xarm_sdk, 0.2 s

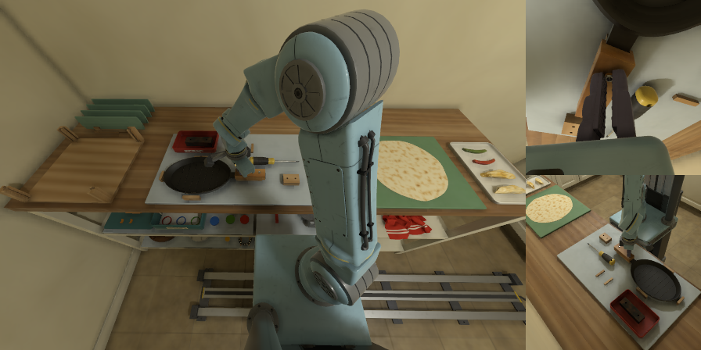R 381 273 72, 0 1 -100, 82 57 0, 7. Camera 10 185 590, 56 1 -83, 1 -100 0
arm.set_servo_cartesian([380.9, 273.0, 72.1, 179.7, -0.2, 125.1])
arm.set_gripper_position(86)

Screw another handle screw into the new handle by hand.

arm.set_servo_cartesian([380.9, 271.9, 69.1, 179.9, -0.3, 101.9])
arm.set_gripper_position(0)
